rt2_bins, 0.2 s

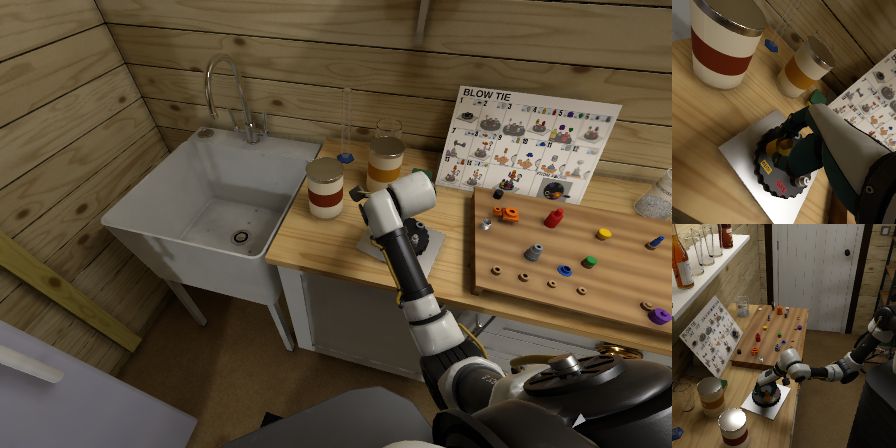R 488 -338 985, 0 1 -100, 88 -47 0, 22, tips 15 28 124, 24 64 125, 6 65 125, -10 41 59, -21 40 53. Base. Head -21 48. Camera 65 -32 1548, 62 -24 -75, -36 -93 0

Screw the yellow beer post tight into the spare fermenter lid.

0 128 127 128 128 128 53 236 128 126 129 128 129 128 128 129 128 128 128 127 128 129 127 128 128 128 128 128
